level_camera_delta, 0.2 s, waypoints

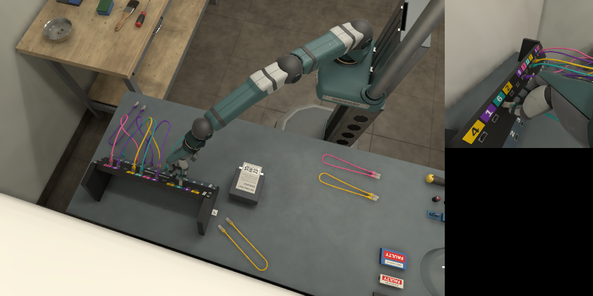R -219 1107 335, 5 81 -59, -97 18 17, 2, tips 15 34 125, 16 57 125, 6 44 64. Base. Camera 2090, -5 93 38, 100 5 0

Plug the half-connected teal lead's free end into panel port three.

R501500498500500500498t501510497i502491497m500500500 B500500500
